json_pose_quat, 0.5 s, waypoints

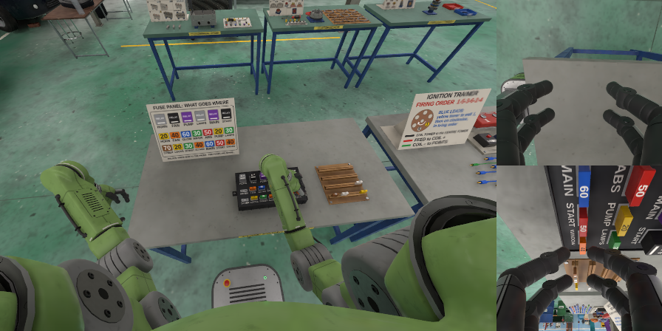R 428 -270 106, 0 -57 -83, 100 1 0, 18, tips 19 -17 146, 18 17 147, -18 16 146, -18 -16 146. L 416 463 130, 0 0 -100, 100 1 0, 60, tips 19 38 147, 18 -38 147, -18 -37 147, -18 38 146. Base. Head -7 56. Camera 103 -7 817, 55 -7 -83, -12 -99 0
{"right": {"position": [0.428, -0.270, 0.106], "rotation": [0.209, 0.673, 0.678, -0.209], "gripper": 0.018, "thumb": [0.019, -0.017, 0.146], "index": [0.018, 0.017, 0.147], "middle": [-0.018, 0.016, 0.146], "ring": [-0.018, -0.016, 0.146]}, "left": {"position": [0.416, 0.463, 0.130], "rotation": [0.000, 0.705, 0.709, 0.000], "gripper": 0.060, "thumb": [0.019, 0.038, 0.147], "index": [0.018, -0.038, 0.147], "middle": [-0.018, -0.037, 0.147], "ring": [-0.018, 0.038, 0.146]}, "base": [0.000, 0.000, 0.000], "head": [-0.121, 0.976]}

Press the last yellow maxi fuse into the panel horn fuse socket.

{"right": {"position": [0.421, -0.463, 0.101], "rotation": [0.214, 0.675, 0.674, -0.212], "thumb": [0.019, -0.018, 0.146], "index": [0.018, 0.016, 0.146]}, "left": {"rotation": [0.000, 0.705, 0.709, 0.001], "index": [0.018, -0.038, 0.146], "ring": [-0.018, 0.038, 0.147]}}
